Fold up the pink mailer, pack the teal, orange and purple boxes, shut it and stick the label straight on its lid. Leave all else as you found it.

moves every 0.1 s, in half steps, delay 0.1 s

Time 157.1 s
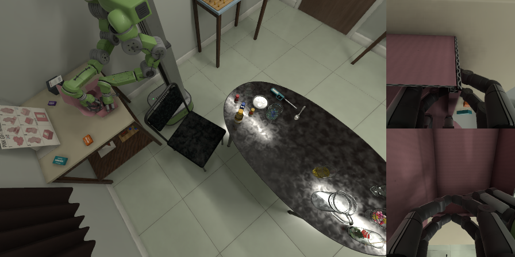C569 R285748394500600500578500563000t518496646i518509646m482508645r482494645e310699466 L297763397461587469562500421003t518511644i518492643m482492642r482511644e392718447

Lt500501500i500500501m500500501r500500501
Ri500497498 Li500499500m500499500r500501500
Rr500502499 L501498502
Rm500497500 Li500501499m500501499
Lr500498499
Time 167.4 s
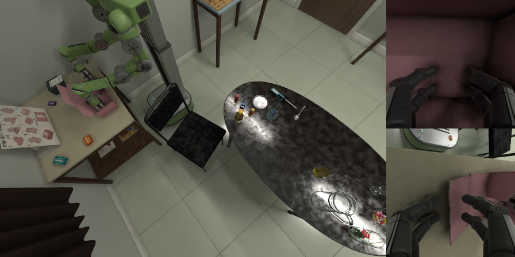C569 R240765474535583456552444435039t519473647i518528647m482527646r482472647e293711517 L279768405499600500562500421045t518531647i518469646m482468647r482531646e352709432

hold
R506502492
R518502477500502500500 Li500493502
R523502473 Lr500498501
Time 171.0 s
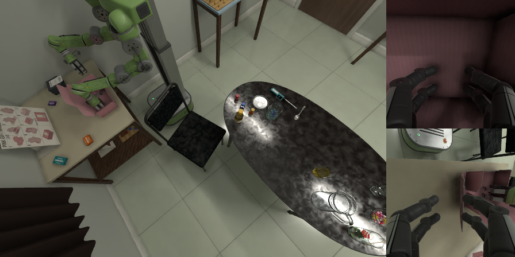C569 R239743475535582455551443435039t519473646i518528647m482527646r482473647e292699518 L279768405499600500562500421046t518531647i518469646m482469647r482531647e352709432

R501566496497500499500
R506546492498500501500
hold
hold
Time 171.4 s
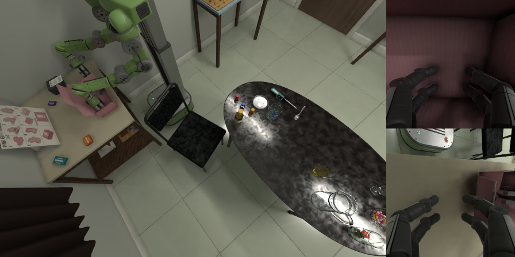C569 R238757477537580453550440437039t519473646i518528647m482527646r482472647e290707518 L279768405499600500562500421046t518531647i518469646m482469646r482531646e352709432

R499500498
R499502498
R501512483499500498500t500499501m500501500r500499500
R502530457497500497500 Lr500501501
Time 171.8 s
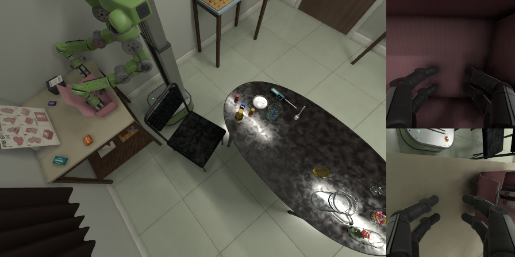C569 R238758477537580453550440437039t519473646i518528647m482527646r482472647e291708518 L279768405499600500562500421046t518531647i518469646m482469646r482531646e351709432

R511532444494500494500t500497500i500503500m500503500r500497500 Lt499500500
R521514444485500488500m500503500r500497500
R532490449480500485500t500495500i500505500m500505500r500495500
R537472452480500484500 Lt500501500
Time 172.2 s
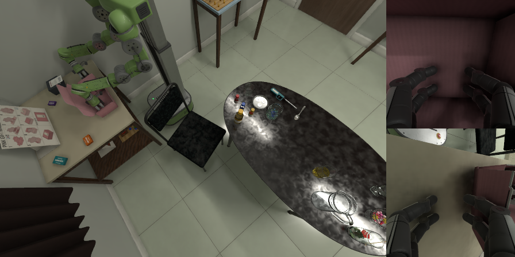C569 R241762466542574447546432442044t519470646i518530647m482530646r482470647e290710516 L279768405499600500562500421046t518531647i518469646m482469646r482531646e352709432

R539464451483500487500t500495500i500505500m500505500r500495500 Lt501500500
R537466452486500490500m500505500 Lr500501501
R539472451492500494500m500505500
R539478451
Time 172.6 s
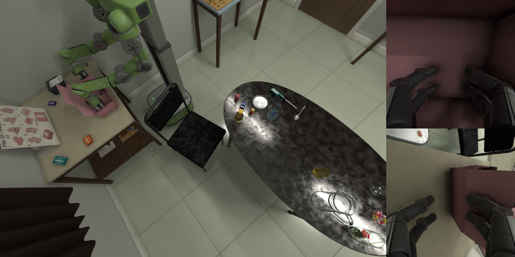C569 R249755456548564440540423450054t519465647i518534647m482534646r482465647e293709514 L279768405499600500562500421046t519531646i518469646m482469646r482531646e351709432

R537482452500500500500
R533488455503500503500
R530492458511500507500
R528494463516500511500
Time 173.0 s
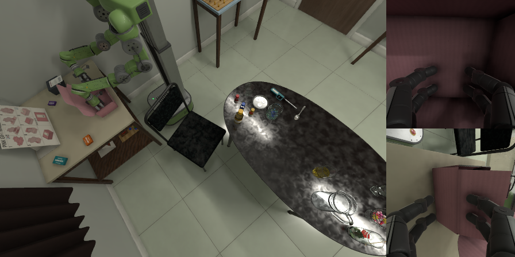C569 R257752447547565440541424449054t519464646i518535647m482536646r482465647e298709512 L279768405499600500562500421046t519531646i518469646m482469646r482531646e351709432

R525494466518504517500i500502500 Li500490503
R524498471516508522500 Lm500499501
R523500475510510524500t500497500i500506500m500502500r500497500 Lr500501502
R520506478506510523500i500506500m500501500
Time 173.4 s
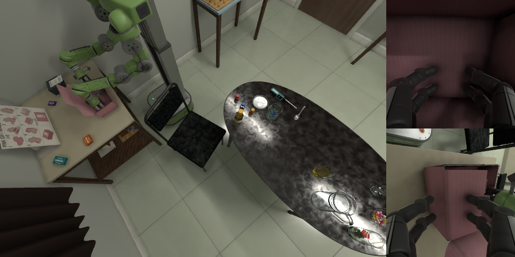C569 R262750441535577447548437439055t519464646i518535646m482537646r482465647e305710511 L279768405499600500562501421046t519531646i518469646m482469647r482531646e351709432

R516512484503510520500t500496500i500508500m500503500r500496500 Lt499500500
R511520490500510519500r500497500 Lm500499500
R508526493503510520500t499500500i500503501m500501500r500499500 Li500490502r500502501
R504530494509510527500t500501500i500500501
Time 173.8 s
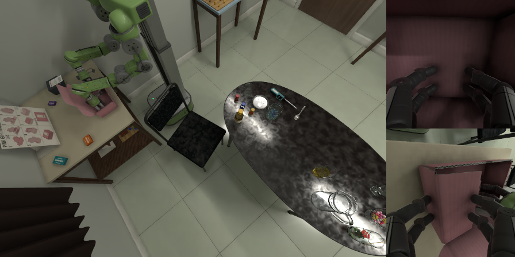C569 R264753438520582446552445435067t519460646i518543646m482540646r482461647e314714513 L279768405499600500562501421046t518531646i518469647m482469647r482531647e352709432

R503530497512510530500t500505500i500493501m500493500r500507500 Lt501500500
R502530499512508530500t500506499i500489499m500490499r500510499
R501526502510508528500t500506499i500489499
R499522504505508528500t500507499i500490499m500492499r500508499 Li500489502
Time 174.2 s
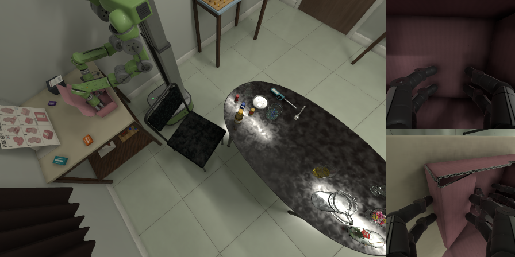C569 R265758438499588452557461428058t518464646i518538646m482533646r482467646e321718517 L279768405499600500562501421046t519531646i518469647m482469647r482531646e351709432

R499518504503506527500t500507499i500492499m500494499r500506499
R499514504504506524500t500507500i500493500m500494500r500506500
R499512504504504524500t500506500i500493499m500495499r500506499
R498510507501504523500t500506500i500492499m500494499r500507499
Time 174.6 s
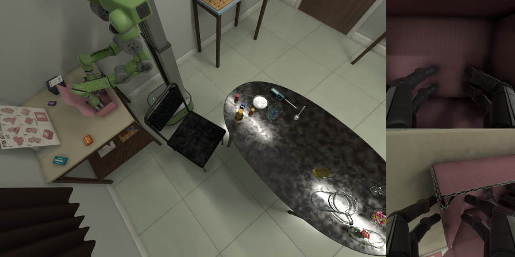C569 R264761440481587455560474424043t518471645i518531646m482526645r482474645e327721522 L279768405499600500562501421046t519531646i518469647m482469647r482531646e352709432

R497508505503502520500t500507500i500490499m500492499r500508499
R497504503507502515500t500507499i500490499m500491499r500509498 Lr500503502
R495500504509502509500t500508499i500488498m500491499r500510498
R495498504509500508500t500508498i500487497m500490498r500511497 Lt499500501
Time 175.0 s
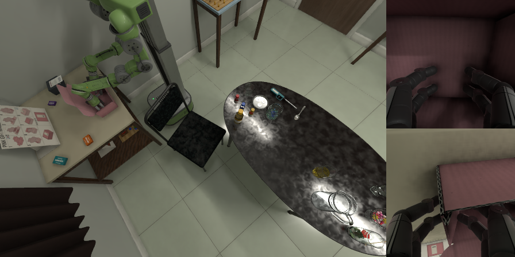C569 R264762441469586459561485422029t518478645i518524645m482518644r482481645e331723525 L279768405499600500562501421046t519531646i518469647m482469647r482531646e352709432

R494496502509500508500t500509498i500486497m500489497r500512497
R494496502509500508500t500508498i500485496m500487496r500512497
R495496504509500508500t500508498i500484495m500486495r500513496 Lt500501500
R495494504508500506500i500483494m500485494r500513495 Lm500501500
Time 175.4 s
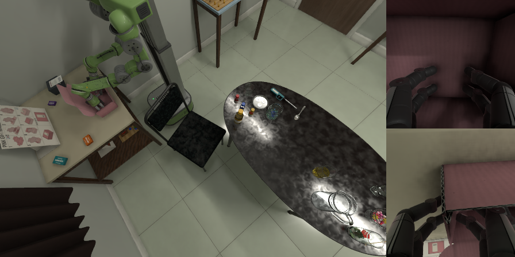C569 R263762442464586464562493422020t518484645i518521646m482516645r482486645e330723525 L279768405499600500562500421046t518530647i518468647m482468647r482530647e351709432

R494494502508500506500t500507498i500481493m500483493r500514494
R494494502506500504500t500507497i500480492m500482492r500515493 Li500490502
R497498503503500503500t500508496i500479491m500481491r500516492 Lm500501499r500505501
R499504503i500479491m500481491r500518492 Lt500501500i500491502
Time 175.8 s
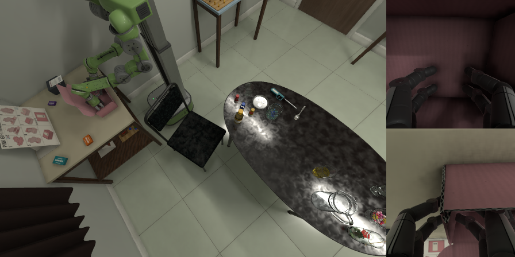C569 R263762442462587468562499422017t518486645i518519645m482514645r482486645e329723524 L279768405499600500562501421046t518531647i518468647m482468647r482530647e351709432

R498506501t500509496i500478490m500480490r500518491
R500504500i500479490m500479489r500519491 Lr500506501
R500500500t500509496i500480490m500479489r500519491 Lt500501500i500491502m500500501
R502496499t500509496i500481491m500479489r500520491
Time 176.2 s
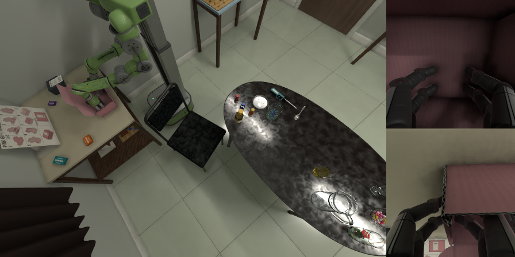C569 R262763442461586469562500421010t518488643i518514644m482512644r482488643e329723524 L279768405499600500562501421047t518531646i518468646m482469646r482531646e351709432

R502492499500500500500t500510496i500481491m500478488r500521490 Li500491502
R502488499m500478487r500521489 Lr500505502
R500490500t501511495i500481490m500477486r500522488
R499498498i500480489m500476485r500523487
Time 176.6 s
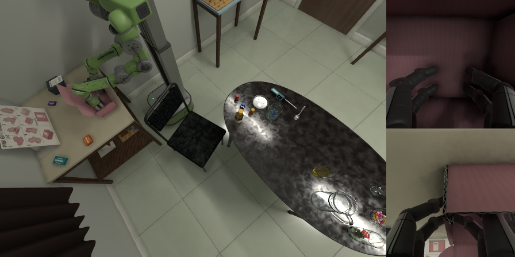C569 R262763442461587469562500421007t518489643i518512643m482511643r482489643e329723524 L279768405499600500562501421047t518532646i518469646m482469646r482531646e351709432

R499502498t500512494i500479488m500475484r500524486
R502502499t500512494i500478488m500474484r500525486
Rt500513494i500478488m500473484r500526486 Lt500500501m500499500r500506502
Rt500513493i500477487m500472482r500526485
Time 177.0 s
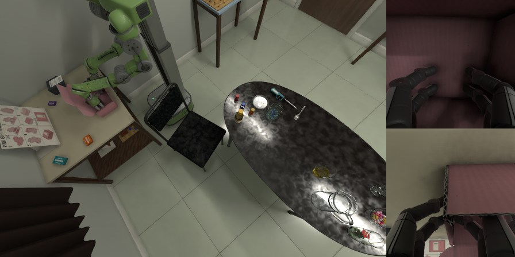C569 R262763442461586469562500421005t518490643i518511643m482510643r482490643e330723524 L279768405499600500562501421047t518532646i518469646m482469647r482531646e351709432

Rt500514493i500476487r500527484
Rt500515492i500476486m500471481r500528483 Lt500499500
Ri500475485m500470480r500529482 L505502503502502499500t500495500i500502501m500505500r500497501
Rt500516492i500474485m500469479r500530482e501498502 L503458503502504499500i500504500r500496500e501494502
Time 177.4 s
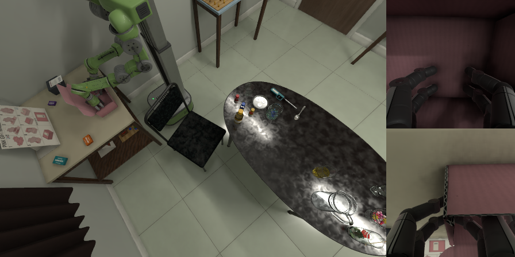C569 R262763442460586469562500421004t518490642i518510643m482510643r482490642e330723524 L279768405500600500561500421046t518531647i518469646m482469646r482531647e351709432

Rt500516492i500473484m500468478r500531481 L498420507500518500500t500495500r500494500e494480502
L489406512498536501500t500495500i500506499m500505500r500494499
Rt501510495i500480489m500474483r500523487 L485422520498550501500t500495500i500505500m500505500r500494500
Rt501507497i500485492m500478487r500519491 L482442521500556500500t500495500i500505500r500495500
